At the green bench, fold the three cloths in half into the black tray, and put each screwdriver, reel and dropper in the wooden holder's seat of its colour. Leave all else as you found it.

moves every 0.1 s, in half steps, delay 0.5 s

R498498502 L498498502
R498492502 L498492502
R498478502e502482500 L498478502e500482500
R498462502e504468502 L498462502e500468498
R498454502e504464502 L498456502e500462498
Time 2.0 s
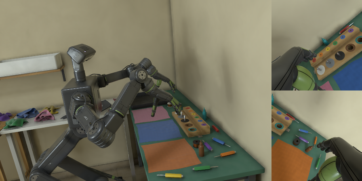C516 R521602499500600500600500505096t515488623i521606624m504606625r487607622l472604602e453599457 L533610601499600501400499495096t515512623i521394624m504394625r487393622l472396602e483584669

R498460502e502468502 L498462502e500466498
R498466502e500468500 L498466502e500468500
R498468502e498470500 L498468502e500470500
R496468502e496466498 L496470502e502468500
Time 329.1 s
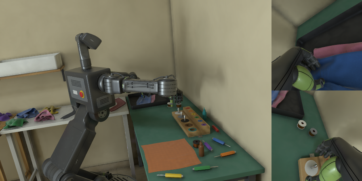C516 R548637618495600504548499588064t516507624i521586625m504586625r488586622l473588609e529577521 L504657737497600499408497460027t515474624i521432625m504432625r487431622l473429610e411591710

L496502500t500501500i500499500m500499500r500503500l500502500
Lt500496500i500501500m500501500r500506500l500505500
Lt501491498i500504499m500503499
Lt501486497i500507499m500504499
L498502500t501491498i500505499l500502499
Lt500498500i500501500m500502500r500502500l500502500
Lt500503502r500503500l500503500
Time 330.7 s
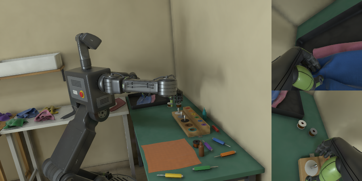C516 R548637618495600504548499588064t516507624i521586625m504586625r488586622l473588609e529577521 L504657737497600499408497460016t515468623i521437625m504437625r487441622l472439609e411591710

L492502500t500510501i500491501m500492501r500490501l499490501
L490502498t500517501i500483501m500484501r500480500l498485501
L490504498t500518500i500482500m500483500l500483500
L490504498500500498500t500515499i500485500m500484500r501489499l501486499
L490504498t500507499i501489499m500489500r500492500l501490499
Lt500502500i501492500m500492501r500495500
L492502500
L490502498i500498500
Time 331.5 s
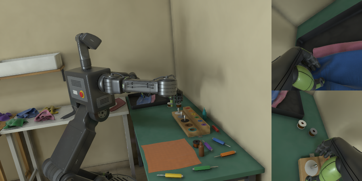C516 R548637618495600504548499588064t516507624i521586625m504586625r488586622l473588609e529577521 L503657737497600499408497460031t515477625i521430625m504430625r487431622l471430610e410591710

L490502498
L490502498t500494500i500502500m499500500r500502500l500502500
L490502500t501487499i499507500m500504500
L490502500t501479497i499511500m500507500
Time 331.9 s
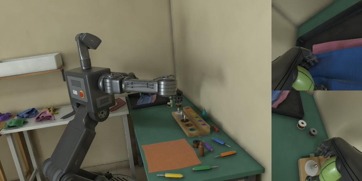C516 R548637618495600504548499588064t516507624i521586625m504586625r488586622l473588609e529577521 L502657737498600499408498460060t515490624i521414625m504416624r487417622l472415610e408591711

Lt501481497i500511500m500508500r500503500l500502500
L492502498t500492499m500508500r500506500l500505500
Li500504500m500507500r500508500l500508500
L496502500500500500500t499503501m500505500r500507500l500508500
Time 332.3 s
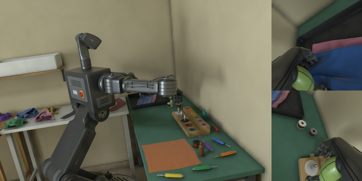C516 R548637618495600504548499588064t516507624i521586625m504586625r488586622l473588609e529577521 L501657736498600499408498460061t515488625i521413625m504412625r487417622l472415609e407591711

Lt499504501m500504500r500505500l500506500
Lr500504500
L496500498t500503501
Lt500503501m500501501l500501500
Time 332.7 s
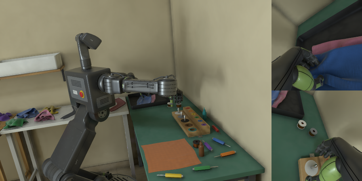C516 R548637618495600504548499588064t516507624i521586625m504586625r488586622l473588609e529577521 L500657736498600499408498460030t516467622i521425625m504421625r488421622l472419610e406591712

hold
Lr500501500l501501500
hold
Ll500501500
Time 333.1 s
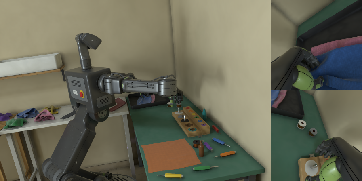C516 R548637618495600504548499588064t516507624i521586625m504586625r488586622l473588609e529577521 L500657736499600499408498460030t515471623i521427625m504426624r488429622l472428610e406591712

Lt500502500i500499500m500499500r500499500l500499500
L496496500t500508500i500494500m500495500r500492500l500494501
L496490500t500515500i500490500m500490500r500487500l500486500
L498482500t500515500i500490500m500490500r500487500l501488500
L498474498m500493500r500491500
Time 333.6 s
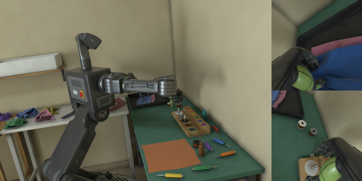C516 R548637618495600504548499588064t516507624i521586625m504586625r488586622l473588609e529577521 L499657736499600499408498460032t515474624i521427625m504426625r488431622l473429610e406591712

L496466498500498500500r500495500l500496499
L494460496500496498500
L492452494498494498500
L490446492498490498500
L490442490498488498500
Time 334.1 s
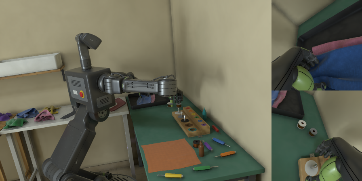C516 R548637618495600504548499588064t516507624i521586625m504586625r488586622l473588609e529577521 L499656736498600499408498460054t515487624i521418625m504417625r488419622l473416610e405590712

L490442488500490500500
L490448490500490500500
L492460492498492498500
L494474496498496498500
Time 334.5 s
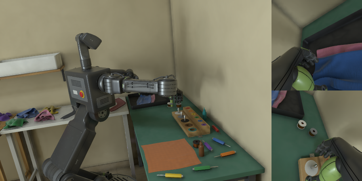C516 R548637618495600504548499588064t516507624i521586625m504586625r488586622l473588609e529577521 L498647735499600499410499457061t515491624i521415625m504414625r487414622l473413609e403586714

L494486498500498500500
hold
hold
L498498500
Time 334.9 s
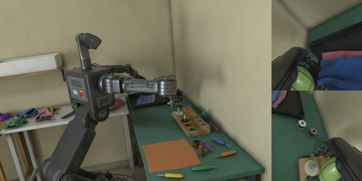C516 R548637618495600504548499588064t516507624i521586625m504586625r488586622l473588609e529577521 L497636733500600498413499450062t515491624i521415625m504414625r487414622l473412609e400581715

hold
hold
hold
hold
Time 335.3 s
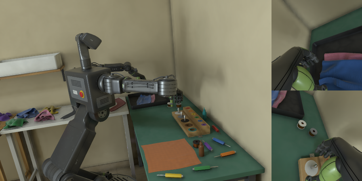C516 R548637618495600504548499588064t516507624i521586625m504586625r488586622l473588609e529577521 L496632732500600498415499448062t515491624i521415625m504414625r487414622l473412609e399579715

L496500500
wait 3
L500498490500498500500
L502498478
L506500458500496498500
L509500438498492498500
L511502420498490498500
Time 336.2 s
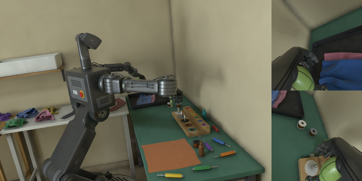C516 R548637618495600504548499588064t516507624i521586625m504586625r488586622l473588609e529577521 L496632733500600498415499448062t515491624i521415625m504414625r487414622l473412609e399579715

L513502410500490498500
L513504410498490498500
L513504410498490498500
L513504410498490500500
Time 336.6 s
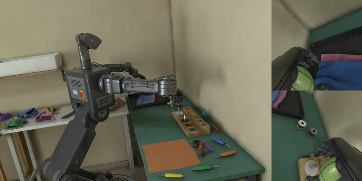C516 R548637618495600504548499588064t516507624i521586625m504586625r488586622l473588609e529577521 L497633726501600498416500446062t515491624i521415625m504414625r487414622l473412609e399579715

L513504408498490500500
L513504408498490498500
L513504408498490498500
L511504408498490498500
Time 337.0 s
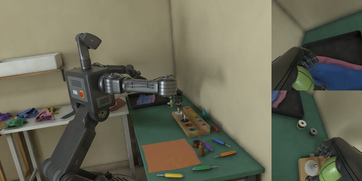C516 R548637618495600504548499588064t516507624i521586625m504586625r488586622l473588609e529577521 L500634707503600497421500439062t515491624i521415625m504414625r487414622l473412609e404580714

L511502410500490498500
L513502410500490498500
L513502410498490498500
L511504418498490500500
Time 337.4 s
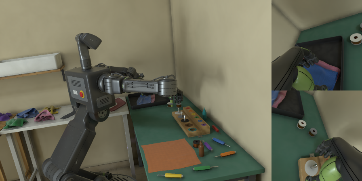C516 R548637618495600504548499588064t516507624i521586625m504586625r488586622l473588609e529577521 L504635686504600496426500433062t515491624i521415625m504414625r487414622l473412609e415582710

L507502432498492500500
L506500452498494498500
L502500472
L498500486
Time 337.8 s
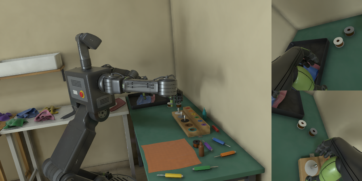C516 R548637618495600504548499588064t516507624i521586625m504586625r488586622l473588609e529577521 L508636666505600497431501427062t515491624i521415625m504414625r487414622l473412609e429584702

L498498496500500500500
hold
hold
B499499497
